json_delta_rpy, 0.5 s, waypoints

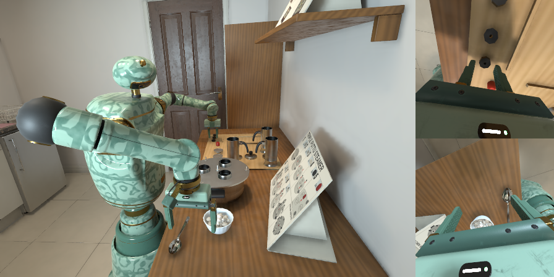R 364 -421 961, 0 0 -100, -99 10 0, 110. L 359 584 873, 0 -1 -100, 100 -6 0, 42. Base. Camera 474 -916 1388, -10 94 -33, 99 8 -6

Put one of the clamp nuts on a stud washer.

{"right": {"position": {"x": 0.1, "y": 0.0, "z": -0.1}}, "left": {"position": {"x": 1.1, "y": -1.0, "z": -21.1}, "rotation": {"roll": 0.1, "pitch": -0.3, "yaw": -20.8}}, "base": {"forward": 0.1, "left": -0.1, "turn_left": 0.0}}
